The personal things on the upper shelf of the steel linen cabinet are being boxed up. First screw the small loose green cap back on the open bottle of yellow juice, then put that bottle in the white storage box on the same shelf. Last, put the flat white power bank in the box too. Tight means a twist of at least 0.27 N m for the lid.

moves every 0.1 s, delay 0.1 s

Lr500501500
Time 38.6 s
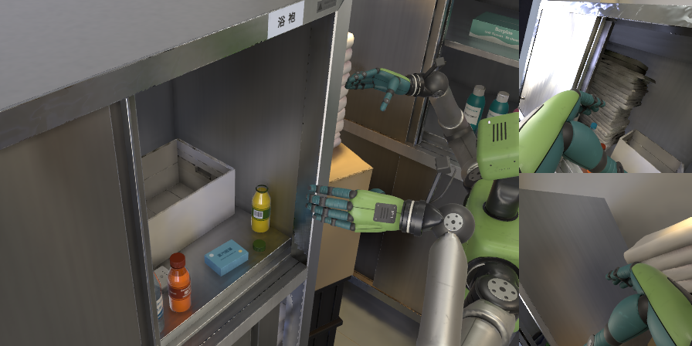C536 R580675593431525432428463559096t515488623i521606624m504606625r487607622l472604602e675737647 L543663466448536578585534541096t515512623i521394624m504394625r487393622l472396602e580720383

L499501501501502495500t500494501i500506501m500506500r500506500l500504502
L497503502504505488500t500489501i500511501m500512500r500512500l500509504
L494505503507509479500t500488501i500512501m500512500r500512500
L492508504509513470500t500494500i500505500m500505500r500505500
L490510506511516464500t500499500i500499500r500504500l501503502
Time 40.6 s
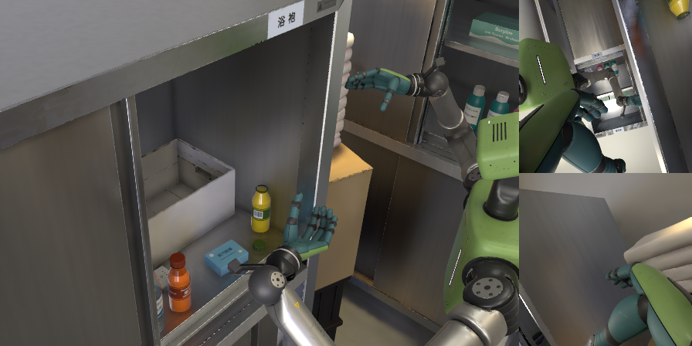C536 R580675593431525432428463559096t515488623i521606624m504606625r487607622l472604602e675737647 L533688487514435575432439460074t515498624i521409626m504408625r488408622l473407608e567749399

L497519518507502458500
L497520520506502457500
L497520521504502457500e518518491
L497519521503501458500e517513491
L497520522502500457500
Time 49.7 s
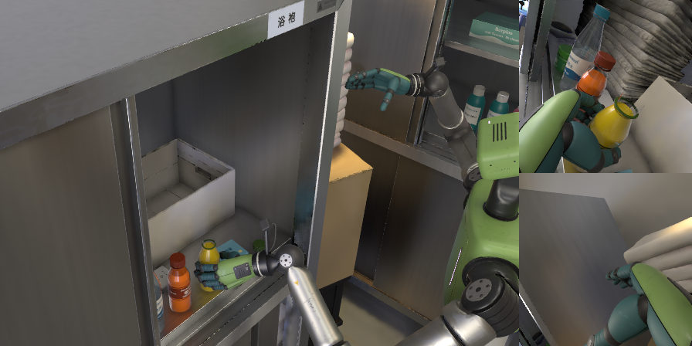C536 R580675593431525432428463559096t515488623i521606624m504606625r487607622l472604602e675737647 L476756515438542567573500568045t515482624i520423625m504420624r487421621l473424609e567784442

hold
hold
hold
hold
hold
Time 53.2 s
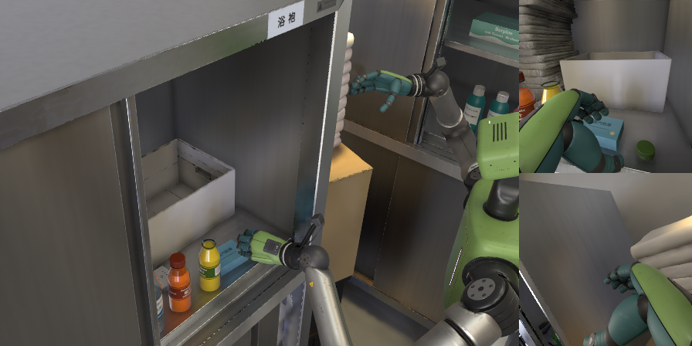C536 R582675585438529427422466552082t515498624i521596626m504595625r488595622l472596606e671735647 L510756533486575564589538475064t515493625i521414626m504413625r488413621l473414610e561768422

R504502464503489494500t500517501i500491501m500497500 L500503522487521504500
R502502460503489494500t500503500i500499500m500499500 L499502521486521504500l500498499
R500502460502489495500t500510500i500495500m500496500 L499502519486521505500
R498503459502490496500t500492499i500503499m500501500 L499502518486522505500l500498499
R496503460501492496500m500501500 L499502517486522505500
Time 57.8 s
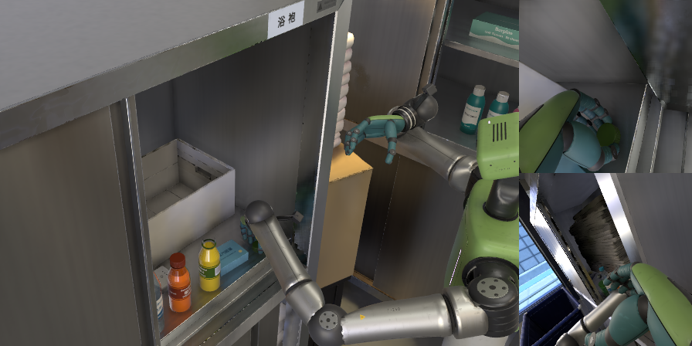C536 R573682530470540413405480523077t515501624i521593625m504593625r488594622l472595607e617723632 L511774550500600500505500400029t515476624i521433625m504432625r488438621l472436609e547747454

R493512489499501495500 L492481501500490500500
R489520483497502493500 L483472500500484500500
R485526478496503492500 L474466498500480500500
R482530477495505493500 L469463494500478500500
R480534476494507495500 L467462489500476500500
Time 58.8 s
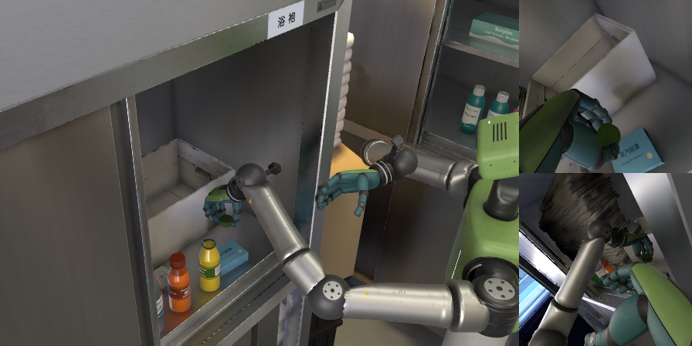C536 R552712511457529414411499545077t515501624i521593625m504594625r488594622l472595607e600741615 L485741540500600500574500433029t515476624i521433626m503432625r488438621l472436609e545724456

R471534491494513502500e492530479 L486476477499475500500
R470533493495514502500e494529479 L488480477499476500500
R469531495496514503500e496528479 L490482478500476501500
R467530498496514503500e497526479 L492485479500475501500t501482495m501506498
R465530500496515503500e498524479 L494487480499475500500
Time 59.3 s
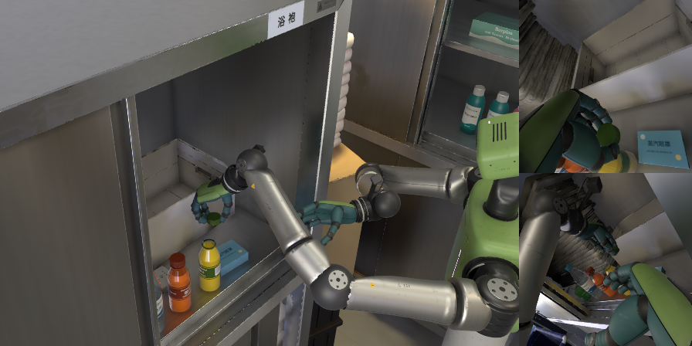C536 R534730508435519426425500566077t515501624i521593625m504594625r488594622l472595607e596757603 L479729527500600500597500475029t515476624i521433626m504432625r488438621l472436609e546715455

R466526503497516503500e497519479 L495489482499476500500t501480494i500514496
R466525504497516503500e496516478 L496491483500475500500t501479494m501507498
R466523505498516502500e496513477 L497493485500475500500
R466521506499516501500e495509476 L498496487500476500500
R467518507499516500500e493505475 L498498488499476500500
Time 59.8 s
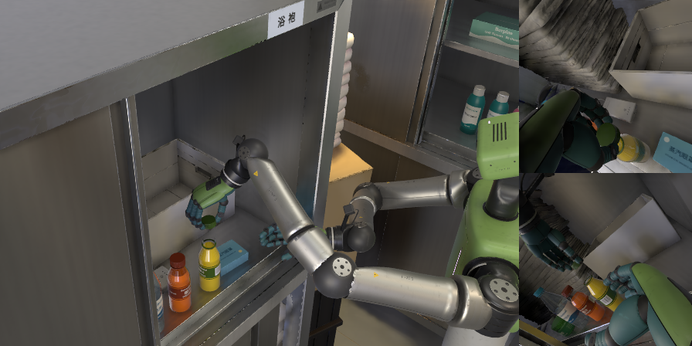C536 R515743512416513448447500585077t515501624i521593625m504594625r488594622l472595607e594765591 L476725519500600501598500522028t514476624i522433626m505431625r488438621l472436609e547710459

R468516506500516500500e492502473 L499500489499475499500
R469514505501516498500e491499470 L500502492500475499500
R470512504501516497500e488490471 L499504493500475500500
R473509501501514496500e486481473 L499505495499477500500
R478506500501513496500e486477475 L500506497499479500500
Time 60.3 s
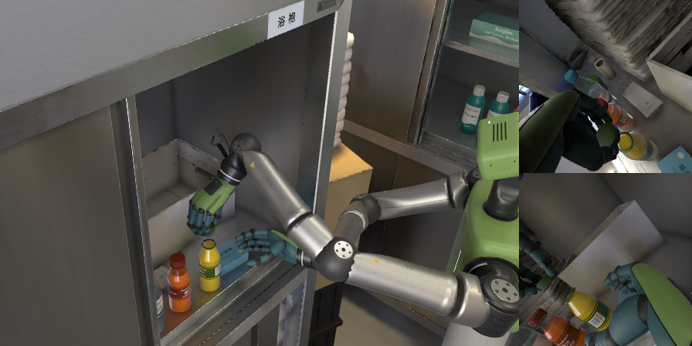C536 R497751516405516474474500597077t515501624i521593625m504594625r488594622l472595607e588761576 L476726514500600500577500564028t514476624i522433626m505431625r488438621l472436609e549707469

R485504499501509496500e490481481 L501505498500484500500
R491502498501506497500e494487487 L500503498500489500500t503479494m500508497
R496501500e497494493 L500501500499494500500
R499500500
L500501500
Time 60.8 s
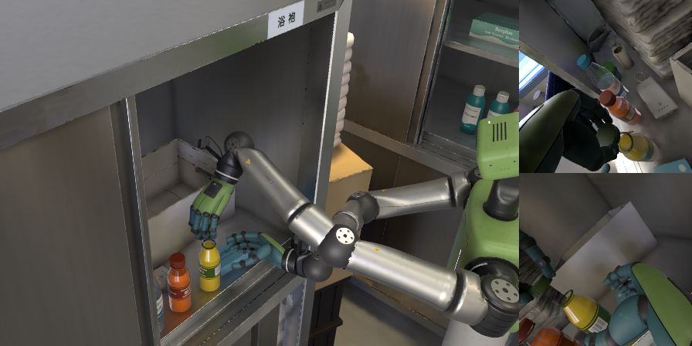C536 R493752516403520484484500599077t515501624i521593625m504594625r488594622l472595607e585755570 L476728513500600500564500577028t515476624i522433626m504431625r488438621l472436609e550707476

hold
hold
hold
R493502499501501499500
R485505497501502498500
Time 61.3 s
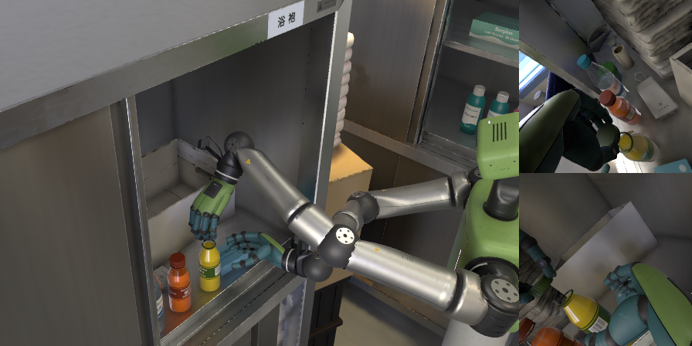C536 R492752516403521485484499599077t515501624i521593625m504594625r488594622l472595607e584755569 L476728513500600500564500577028t515476624i522433626m504431625r488438621l472436609e550707476

R479508495500502498500e497492483 L500500500
R475509495500502498500e495484481
R476507497e496485481
R481505497500501499500
R485504497
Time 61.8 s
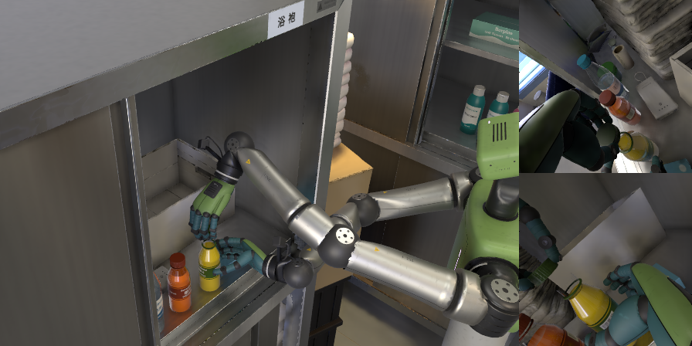C536 R480757514404524488487500599077t515501624i521593625m504594625r488594622l472595607e582750559 L476728513500600500564500577028t515476624i522433626m504431625r488438621l472436609e550707476

R488503498
R494502500
hold
R500500500
Rt500505500i500494500m500495500r500495500l501488502
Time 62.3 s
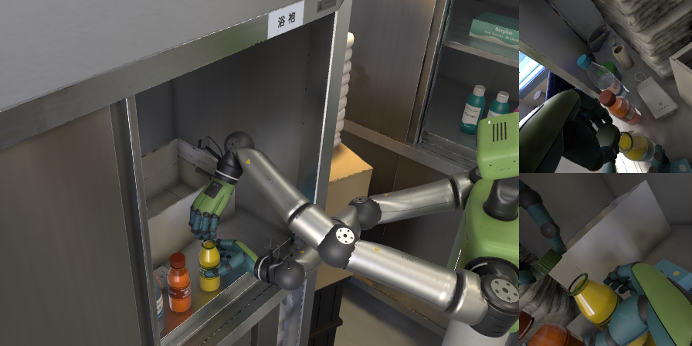C536 R477757514404524488487500599077t515501624i521593625m504594625r488594622l472595607e582749556 L476728513500600500564500577028t515476624i522433626m504431625r488438621l472436609e550707476

hold
Rt500505500i500494500m500495500r500495500l500490501
Rt500505500i500494500m500495500r500495500l500493501
Rt500505500i500494500m500495500r500495500l500493500
Rt500504500i500495500m500495500r500495500l500494500 Lt503480494i498515495
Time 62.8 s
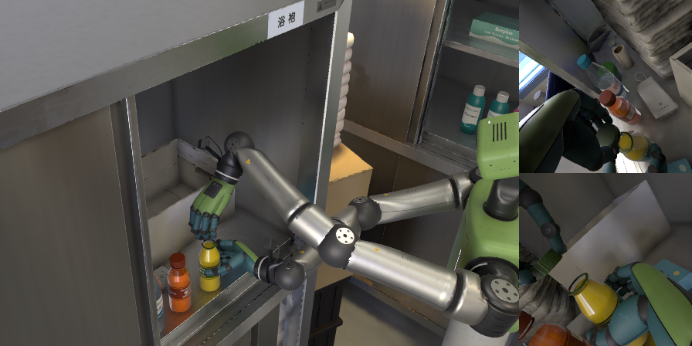C536 R476757514404524488487500599060t515508624i521583625m504585625r488586622l473578609e582749556 L476728513500600500564500577028t515476624i522433626m504431625r488438621l472436609e550707476

Rt500504500i500495500m500495500r500495500l500495500
Rt500505500i500495500m500495500r500495500l500494500
Ri500495500m500495500r500495500
Rt500505500i500495500m500495500r500495500l500501500
Rt499500500i500495500m500495500r500495500l500502500
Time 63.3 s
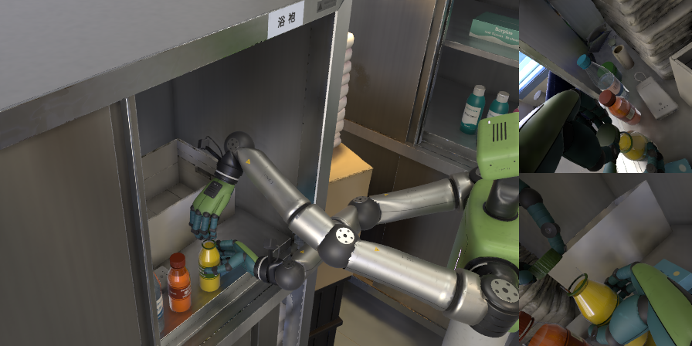C536 R476757514404524488487500599049t515512625i521576625m504578625r488578622l472572609e582749556 L476728513500600500564500577028t516476624i520433625m504432625r488438621l472436609e550707476

Ri500501500m500495500r500498500
Rt500509499i500497499m500499499l500499500
Rt502524497i500491499m500497499r500498500
Rt503535492i500484497m500494498r500496499l500498500
Rt503535491i499482496m500491498r500495499l500498500 Lt501479495i500514496
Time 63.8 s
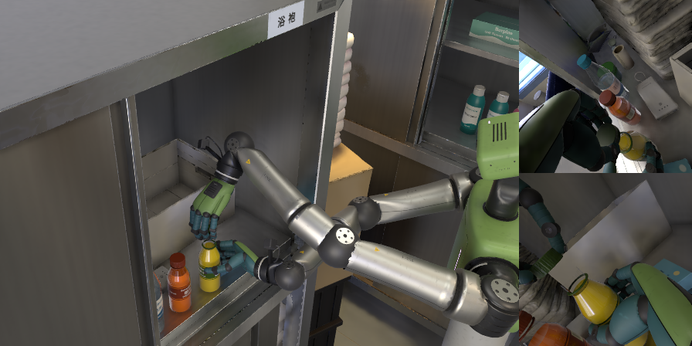C536 R477757514404524488487500599045t516515624i521575625m504577625r487577622l472573609e582749556 L476728513500600500564500577028t516476624i520433625m504432625r488438621l472436609e550707476

Rt502535491i499479495m500488497r500494499
Rl500498500
Rt501534491
Rt501535490l500498500
hold
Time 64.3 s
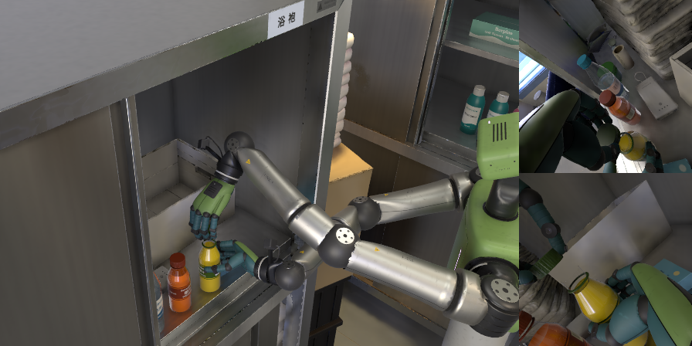C536 R477757514404524488487500599044t517516624i521574625m504575625r487576622l472571609e582749556 L476728513500600500564500577028t516476624i521433625m504432625r488438621l472436609e550707476

L500501501
L500503502
L501505503
Rt499535490r501495499l501498500 L501505503
L500505502
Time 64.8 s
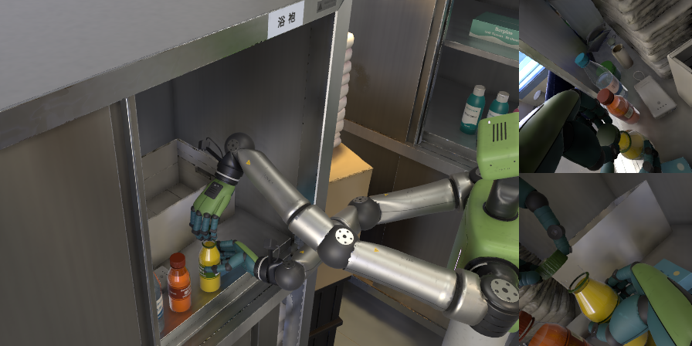C536 R477757514404524488487500599044t517516624i521574625m504575625r487576622l472571609e582749556 L476730514500600500564500577028t516476624i521433625m504432625r488438621l472436609e550708476

L500505501
L500505501
L500506501
L500506501t500479494
L500506500
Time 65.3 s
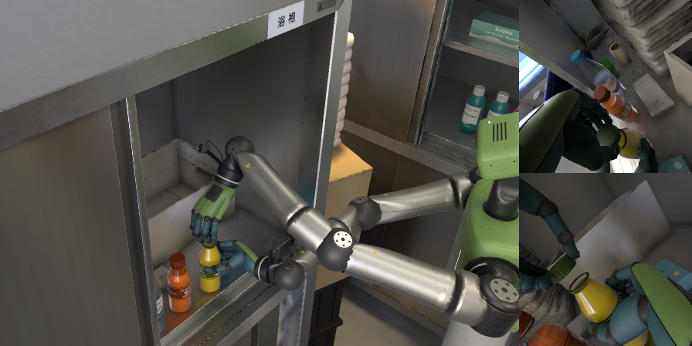C536 R477757514404524488487500599044t516516624i521574625m504575625r488576622l472571609e582749556 L476733515500600500564500577028t515476624i521434625m504432625r488438621l472436609e549710475

L500506499
L500505499
L500507500
L500509500
L499500500500500500500
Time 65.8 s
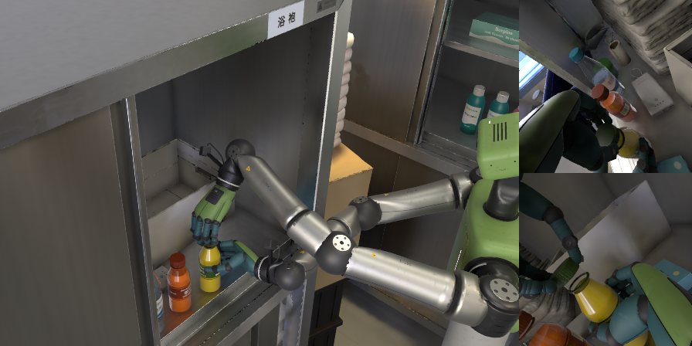C536 R477757514404524488487500599044t516516624i521574625m504575625r488576622l472571609e582749556 L476734515500600500564500577028t514476624i521433625m504431625r488438621l472436609e549711474

Rt498535490
hold
Lt503480495
hold
hold
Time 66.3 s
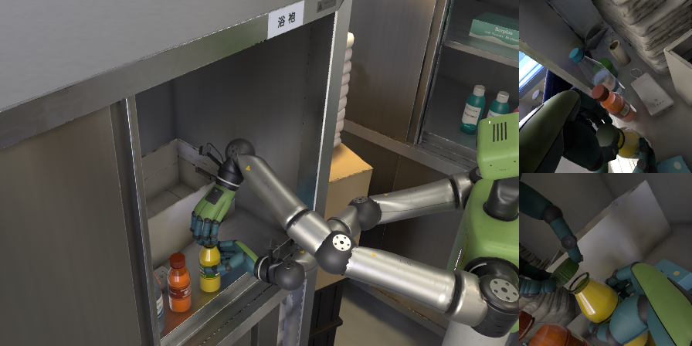C536 R477757514404524488487500599044t516515624i521574625m504575625r488576622l472571609e582749556 L476734515500600500564500577028t514476624i521434625m504431625r488438621l472436609e549711475

hold
L500500501
L501500502
L501502502
L500504501
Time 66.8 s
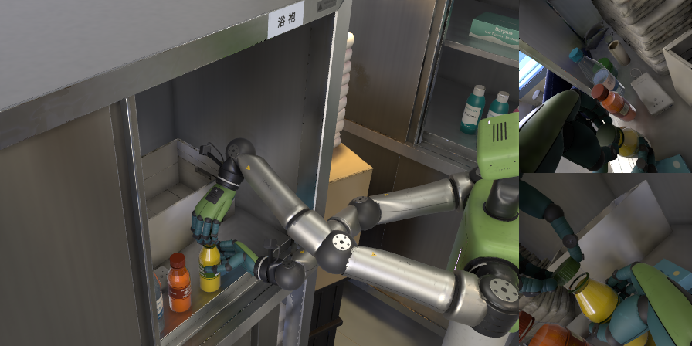C536 R477757514404524488487500599044t516515624i521574625m504575625r488576622l472571609e582749556 L476734515500600500564500577028t515476624i521434625m504432625r488438621l472436609e549711475

L499505500
L500506500
L500506500
hold
hold
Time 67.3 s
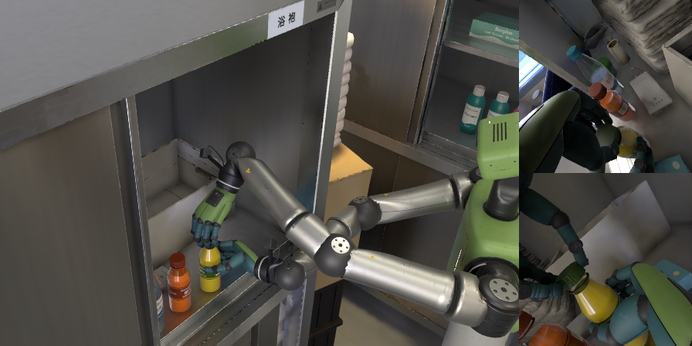C536 R477757514404524488487500599044t515515624i521574625m504575625r488576622l472571609e582749556 L476736515499600500564501577028t515476624i521435625m504432625r488438621l472436609e549712474

L500503501501502499500t503476493i499514496
L500503501501518499500t504468489i499518494m501510497
L500503501500537499500t504467488i499519493
Rt497535490 L501503500500546499500t503466488i498521493m501512497r500502500l500501500
L502503501501548499500
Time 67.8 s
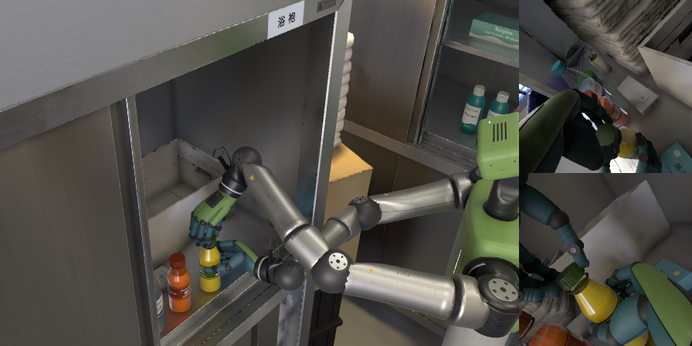C536 R476757514404524488487500599044t515515624i521574625m504575625r488576622l472571609e582749556 L476736515500600499591500541027t516475624i522435625m504432625r488438621l472437609e546716459

L501503501501548500500
L501503500501548500500
L501503500501548499500
L501503500501548499500
L500503500501547500500
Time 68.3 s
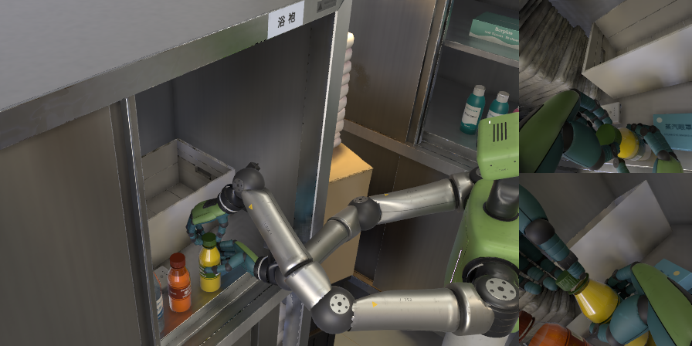C536 R476757514404524488487500599044t514515624i521574625m504575625r488576622l472571609e582749556 L477736516501600500589499455027t516476624i520435625m504433625r488440621l472437609e545723443

L500503499501548500500
L500503499501548500500
L499503499501548500500
L499503499500547500500t500469489i500518493m500509496
L499503500501534501500t499485497i500508498m500504499
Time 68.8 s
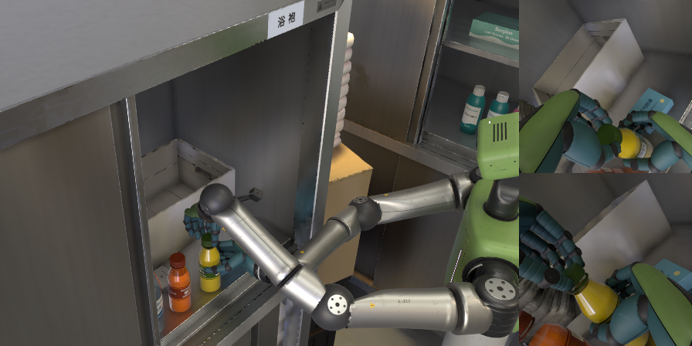C536 R476757514404524488487500599044t514515624i521574625m504575625r488576622l472571609e582749556 L478736515501600499522499402027t518476624i521435625m504433625r488440621l472437609e545721452

L500503501501516501500t499500500i499500500m501500500
L499503500t499501500i499499500m501499500r500499500l500499500
Lt499501500i499499500m500498500r500498500l500498500
Rt499535490m501490498l500498500 Lt499501500i500498500m500497500r500497500l500497500
Lt499503500i500496500m500496500r500495500l500495500
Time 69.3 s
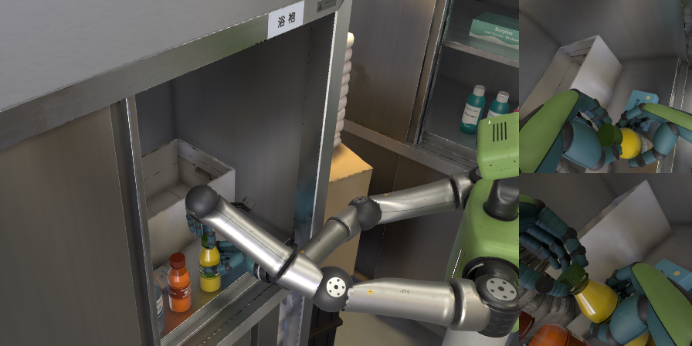C536 R476757514404524488487500599044t514515624i521574625m504575625r488576622l472571609e582749556 L478737515500600500508500400033t518479625i520432626m504431625r488438621l472435609e545720456

Lt498507499i500490500m500491500r500486500l499486500
Lt497506499m500494500r500486500l500487500
Lt498503500i500495500
L500499500t499499500i501499500
L500499500500486500500
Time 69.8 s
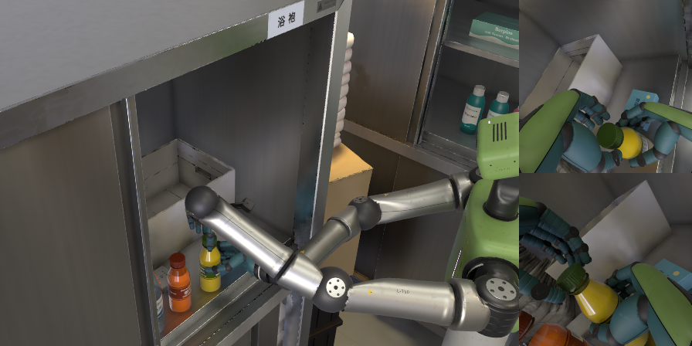C536 R477757514404524488487500599044t514515624i521573625m504575626r488576622l472571609e582749556 L477737515500600500508500400047t515485624i521423626m504423625r488423621l472421609e545720456

L500500501499467499500
L500501500500456499500
L500500502500454500500
Rt500535490l500498500 L500501501500453500500
L499501501500453500500
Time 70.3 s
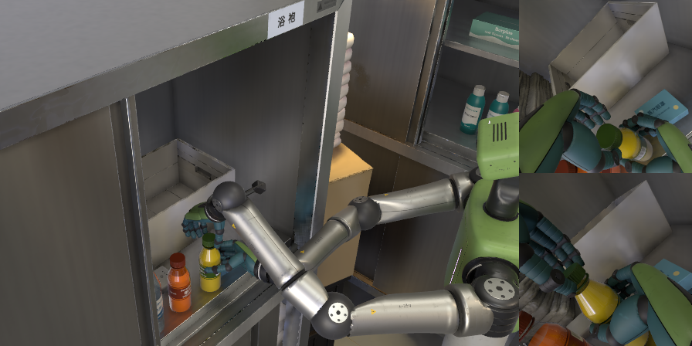C536 R477757514404524488487500599044t514515624i521573625m504575626r488576622l472571609e582749556 L477737515500600500575499433046t515484624i521423626m504423625r488422621l472421609e545726442

L499501501500453500500
L499500502500454500500
L499500501500454500500
L498501500500453500500
L498501500500452500500
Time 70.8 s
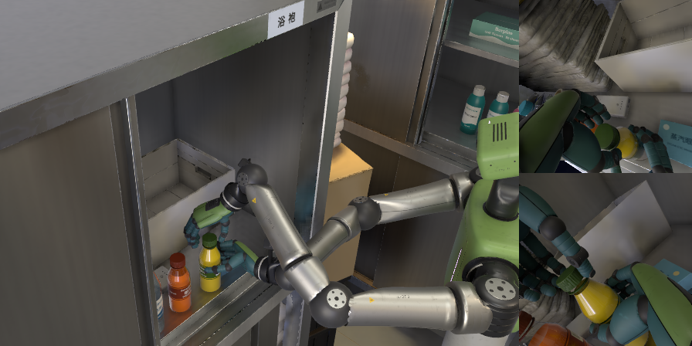C536 R477757514404524488487500599044t514515624i521573625m504575626r488576622l472571609e582749556 L477737515500600501599500516046t515484624i521423626m504423625r488422621l472421609e545722453

L499501501499453499500
L500501500499453499500
L500500500499456499500t500497500i500503500m500503500r500502500l500502500
Rt501535490 L500501500499471500500t500495500i500506500m500505500r500505500l500505500
L501501501499489500500t500495500i500506500m500505500
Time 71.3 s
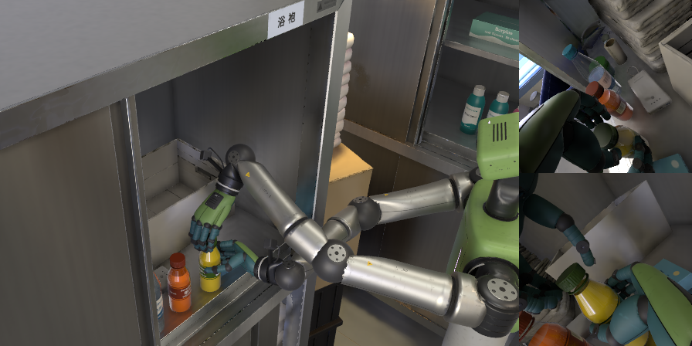C536 R477757514404524488487500599044t515515624i521573625m504575626r488576622l472571609e582749556 L476738516500600500559500580041t515482624i521426626m504426625r488424621l472423609e549716478

Lt500496500i500506500m500505500r500505500l500505500
L500500500t500496500i500506500m500505500r500505500l501505500
Lt499496500i500507500m500501500r500505500l501505500
Lt499496500i500507499r500505500l500505500
Lt500490498i499507498m500504498r500507500l500506500
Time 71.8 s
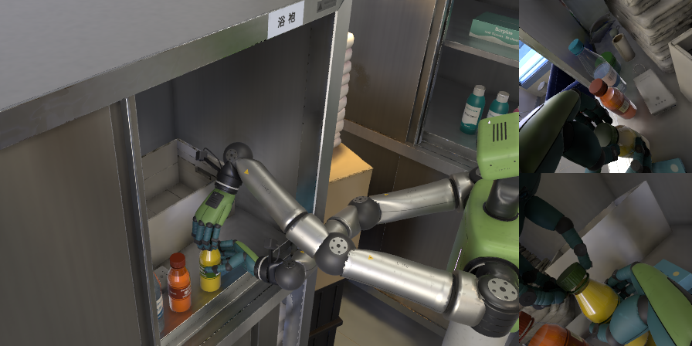C536 R477757514404524488487500599044t515515624i521573625m504575626r488576622l472571609e582749556 L476738515500600500558500582031t515477625i521433626m504429626r488433621l473431609e549715478

L500502501t502479494i499511496m500508497
L500503500t503476492i499513495m500509497
L500503500t502477493i499514496m500510498l500502500
L500503500t502475492i499516495m500511497r500501500
Lt503472490i499518494m500512496
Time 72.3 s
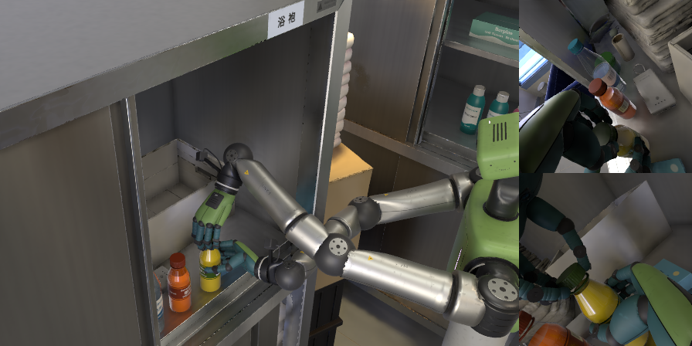C536 R477757514404524488487500599044t515515624i521573625m504575626r488576622l472571609e582749556 L476738515500600500558500581027t515474624i521434625m504430625r488438621l472437609e549716478

Lt504468488i499520493m501513496
L500503500501502499500m501513496
L500503500501517499500t503469488r500501500
L500503500500535500500
L501504500500543500500
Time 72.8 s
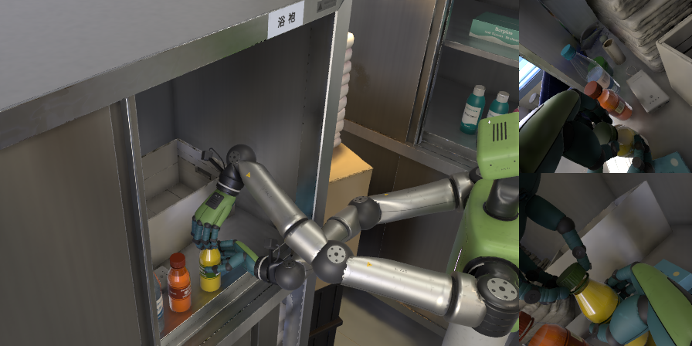C536 R477757514404524488487500599044t515515624i521573625m504575626r488576622l472571609e582749556 L476738515500600500577500564026t517473624i521434625m504430625r488439622l472437609e547719469

L501503501501546499500
L501503500501547499500
L501503499501546500500
L501503499501546500500
L500503499501535500500
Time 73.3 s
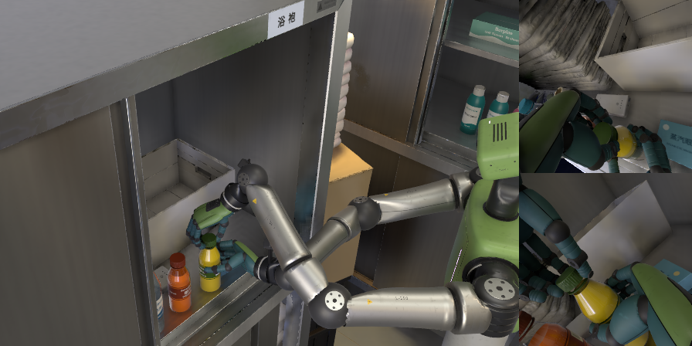C536 R476757514404524488487500599044t515515624i521573625m504575626r488576622l472571609e582749556 L477738516500600500599500483026t517474624i521434625m504431625r488439622l472437609e545727448

L499503499501521500500
L499503500500512500500t499469488
Rt502535490m500490497 L499503500500509500500
L499504499500509500500
L499504499500509500500
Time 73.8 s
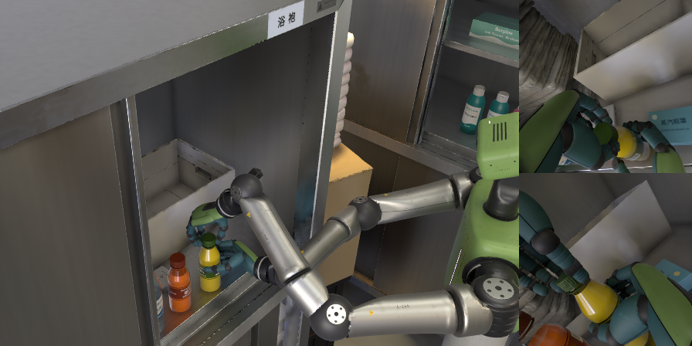C536 R476757514404524488487500599044t515515624i521574625m504575626r488576622l472571609e582749556 L477738516500600500590500457026t517474624i521434625m504431625r488439622l472437609e545729445

L499504499500509500500
L499504499500509500500
L499504499500508500500
L498504499501508500500
L498504499501509500500
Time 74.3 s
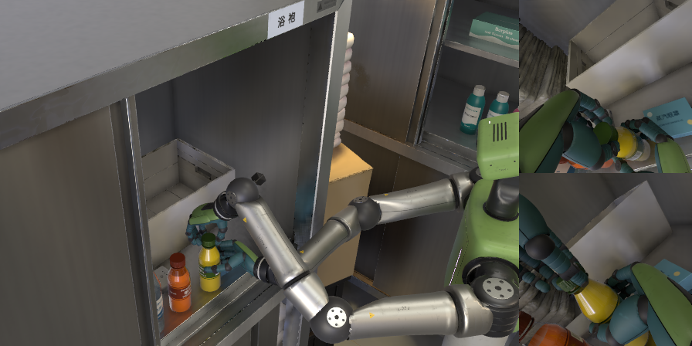C536 R476757514404524488487500599044t515515624i521574625m504575626r488576622l472571609e582749556 L478738516500600500582500443026t517474624i521435625m504431625r488439622l472437609e545730444

L499504499500509500500t498469488
L499504499500514500500
L499504499500521500500
L498504499500520500500
L498504499500514500500
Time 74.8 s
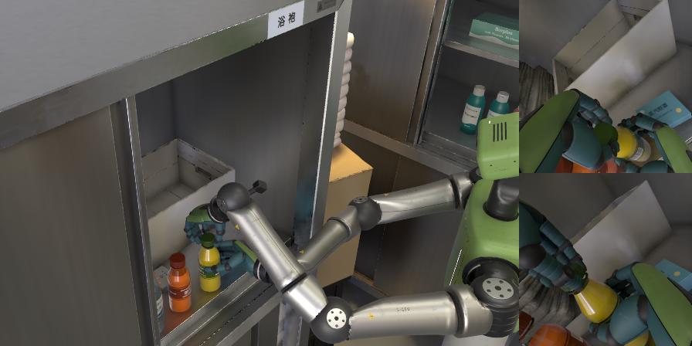C536 R476757514404524488488499599044t515515624i521574625m504575626r488576622l472571609e582749556 L478738516500600500563500422026t516474624i521435625m504431625r488439622l472437609e545730445

L498503499500510500500
L499503499500509500500
L499504499501509500500
L498504499501509500500
L498504499500514500500
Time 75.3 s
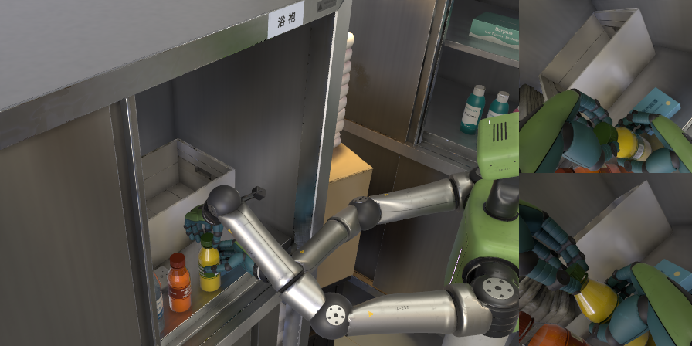C536 R476757514404524488487499599044t515515624i521574625m504575626r488576622l472571609e582749556 L478738515501600500548500412026t516474624i521435625m504431625r488439622l472437609e545729447

L498503500500521501500t498469488
L499503499501525500500
L499504499501526500500t498472490i500517494m501511496
L499504500500520500500t497487497i500508498m501505499
L499503500t498501500i499500500m500499500
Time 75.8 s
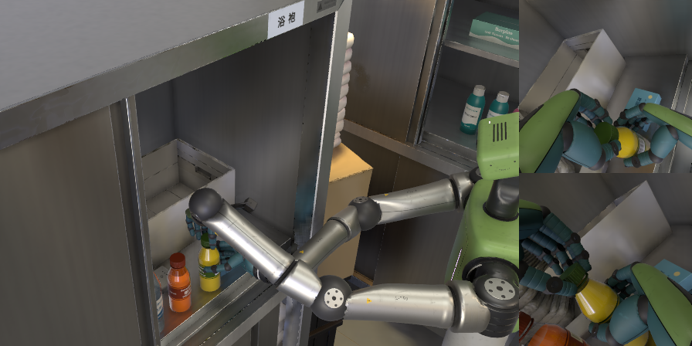C536 R476757514404524488488499599043t516515624i521574625m504575625r488576621l472571609e582749556 L478738515500600500510500401026t521474624i522434625m504432625r488439622l472437609e545723456

Rt500535490r500496500l501498500 Lt496501500i499499500m500498500r500499500l500499500
L499503499501501500500t495502500i500499500m500497500r500498500l500498500
R501500499 L499503500t496502500i500498500m500497500r500497500l500497500
Lt496503500i500497500m500496500r500495500l500495500
Lt495508500i500491500m500492500r500486500l500486500
